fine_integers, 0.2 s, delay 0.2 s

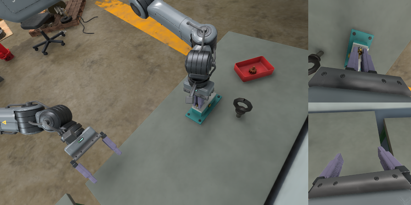R 524 -244 954, 79 0 -62, 10 -99 12, 94. L 602 146 889, 0 0 -100, -100 -9 0, 13. Base. Camera 818 -193 1456, -51 34 -79, 73 65 -20
52375,-24441,95353,27606,2166,13387,9400,60236,14620,88943,-23167,21217,-88,1285,0,0,0

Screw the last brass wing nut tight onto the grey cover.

52374,-24447,95358,27606,2168,13386,9400,60238,14539,88361,-23161,21231,-89,829,0,-4,0
